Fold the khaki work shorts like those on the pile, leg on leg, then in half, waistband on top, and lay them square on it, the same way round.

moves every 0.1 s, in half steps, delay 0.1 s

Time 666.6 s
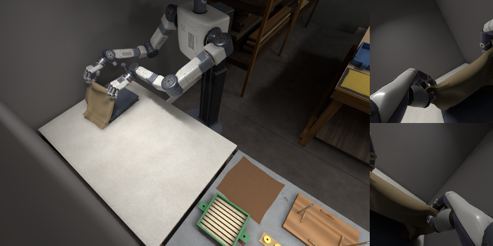C552 R345727509465584457447445436003t516543622i518561625m503560626r488554622l472555610e437720594 L386727479452582469553555564000t519456623i529441626m503443626r488447620l472447609e484689455

R522522531e526512532 L523522529497500503500
R521522528497500503500e524510530 L521522528497500503500e510530517
R518522525e523508527 L519522527497500503500e515540521
R517520522497500503500e522508526 L519520523
R515518521e519506523 L518518520497500503500
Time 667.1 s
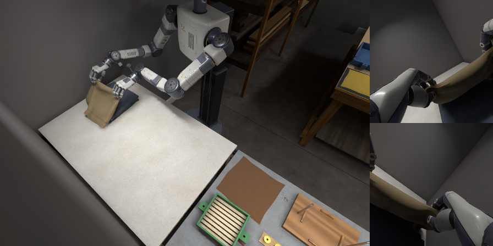C552 R349733516464582455448442437003t516543622i518561625m503560626r488554622l472555610e443723601 L391733486451581468552557563000t519456623i529441626m503443626r488447620l472447609e487697459

R514516519497500501500e518504520 L515516517
R511514515497500501500e515502517 L511514515497500501500e508516512
R510512513e512502514 L509510510e509518510
R506506507499500502500e508502508 L506506507
Re503500503 L504502502
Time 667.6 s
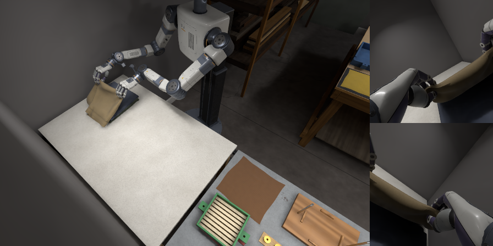C552 R352736519463581454449441438003t516543622i518561625m503560626r488554622l472555610e446724605 L393736489450580466552559562000t519456623i529441626m503443626r488447620l472447609e488701462

hold
hold
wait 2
R502502505 L503502503499500502500
R505504509 L506504507
R509510515499500502500 L510510513499500502500
